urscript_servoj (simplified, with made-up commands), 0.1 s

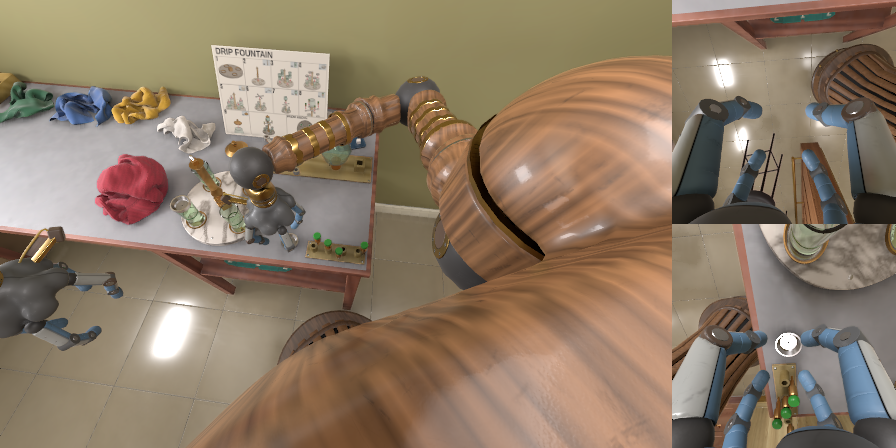R joints 42 72 -102 133 -111 93 3, 447 -75 946, 0 1 -100, 0 -100 -1, 73, tips 0 -46 179, 46 0 179, 0 46 180, -46 0 179. L joints 81 92 -96 137 -93 84 -34, 459 360 1050, 0 0 -100, 0 -100 0, 90, tips 0 55 179, 55 0 179, 0 -55 179, -55 0 179. Torso joints 384. Base. Camera 89 -34 1609, 39 -26 -88, -55 -83 0
right: servoj([0.7254, 1.2613, -1.7751, 2.3235, -1.9384, 1.6317, 0.0450])
right: rq_move(160)
right: set_thumb([0.000, -0.046, 0.179])
right: set_index([0.046, 0.000, 0.179])
right: set_middle([0.000, 0.046, 0.180])
right: set_ring([-0.046, 0.000, 0.179])
left: servoj([1.4138, 1.6108, -1.6676, 2.3885, -1.6148, 1.4739, -0.5948])
left: rq_move(138)
left: set_thumb([0.000, 0.055, 0.179])
left: set_index([0.055, 0.000, 0.179])
left: set_middle([0.000, -0.055, 0.179])
left: set_ring([-0.055, 0.000, 0.179])
set_torso([0.384])
set_base([0.000, 0.000, 0.0000])

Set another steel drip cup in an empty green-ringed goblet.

right: servoj([0.7824, 1.2513, -1.8600, 2.3179, -2.0009, 1.5801, -0.0369])
right: set_middle([0.000, 0.047, 0.179])
left: servoj([1.4134, 1.6109, -1.6683, 2.3870, -1.6150, 1.4742, -0.5957])
left: set_index([0.054, 0.000, 0.179])
left: set_middle([0.000, -0.054, 0.179])
left: set_ring([-0.054, 0.000, 0.179])
set_base([0.000, 0.000, 0.0001])
